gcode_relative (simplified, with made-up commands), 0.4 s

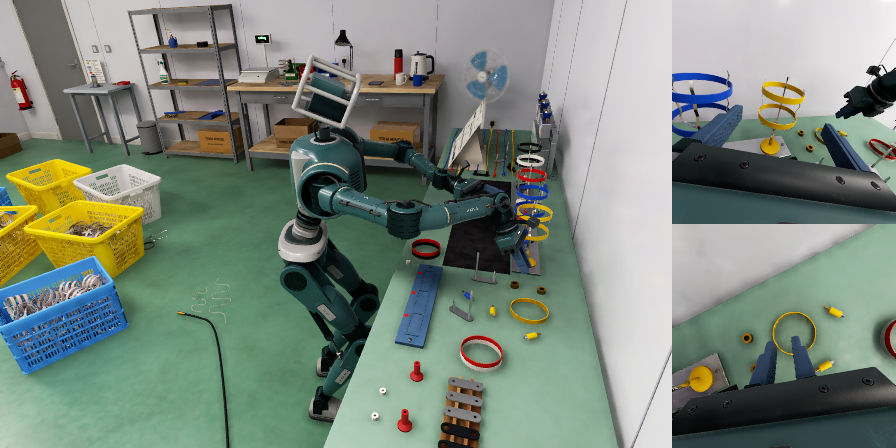R 633 -345 141, 44 -25 -86, -47 -88 2, 22. L 601 -29 210, 77 -63 -10, -63 -77 1, 110. Base. Camera 224 -1456 887, -11 87 -47, 99 9 -6

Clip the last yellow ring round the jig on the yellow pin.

T1 G91 G1 X-18.5 Y-54.3 Z-50.4 A0.4 B-0.4 C-1.0 S22.1
